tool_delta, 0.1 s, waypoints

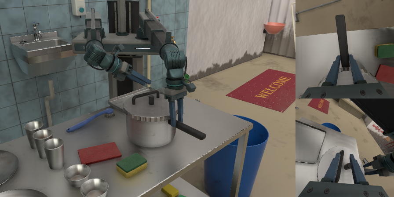R -10 410 1073, 78 56 30, 56 -40 -72, 32. L 112 514 928, 7 99 -8, -75 0 -66, 28. Camera 1455, 0 41 91, 100 0 0

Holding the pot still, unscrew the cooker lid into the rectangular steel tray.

R477495481499496508500 L500500500500501500472
